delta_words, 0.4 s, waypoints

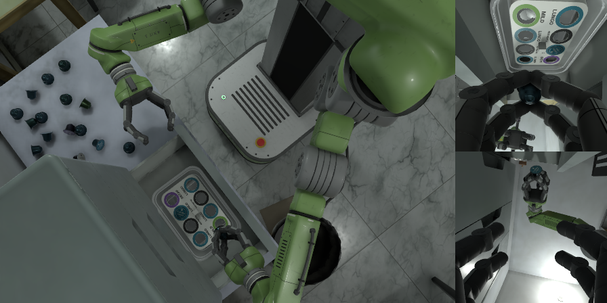R -170 982 130, 51 1 -86, 84 18 51, 54, tips 18 -35 146, 18 35 147, -18 35 146, -18 -35 146. L -8 1058 -133, -47 71 53, -77 -4 -63, 0, tips 19 5 146, 18 -8 146, -18 -7 147, -18 5 147. Base. Camera 1230, 0 100 8, 100 0 0

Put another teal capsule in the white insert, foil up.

R left 1 down 1 open 1t500500500i500500500m500500500r500500500 L left 86 up 13 away 123 tipaway 16 cw 2 tipleft 14t500495498i500506497m500508497r500492497 B500500500
